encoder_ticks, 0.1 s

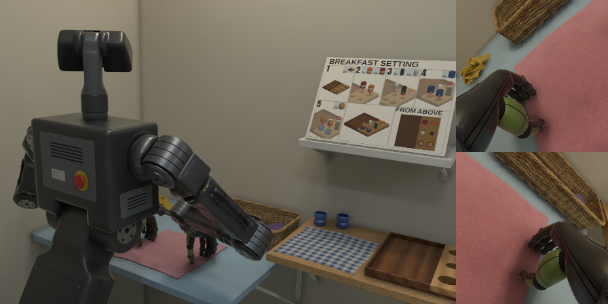R joints 39 26 -81 110 6 -84 80, 398 -34 21, 0 1 -100, 100 2 0, 45, tips 15 16 125, 21 77 126, 4 77 125, -13 78 122, -28 79 109. L joints 13 46 -48 120 8 -70 60, 391 196 19, -1 0 -100, -100 -1 1, 46, tips 15 -16 124, 21 -77 125, 4 -77 125, -13 -77 122, -27 -79 109. Torso joints 474. Base. Camera -708 -872 707, 81 53 -23, 55 -83 2
2492,2344,1130,3303,2120,1097,2961,45,15,16,125,21,77,126,4,77,125,-13,78,122,-28,79,109,2191,2571,1503,3410,2143,1247,2725,46,15,-16,124,21,-77,125,4,-77,125,-13,-77,122,-27,-79,109,474,0,0,2048

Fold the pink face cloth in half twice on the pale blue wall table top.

2488,2346,1130,3293,2116,1110,2962,46,14,17,125,21,77,126,4,77,125,-13,78,122,-28,80,109,2188,2568,1501,3398,2139,1258,2725,46,15,-17,124,21,-77,125,4,-77,125,-13,-77,122,-27,-79,109,474,0,0,2048
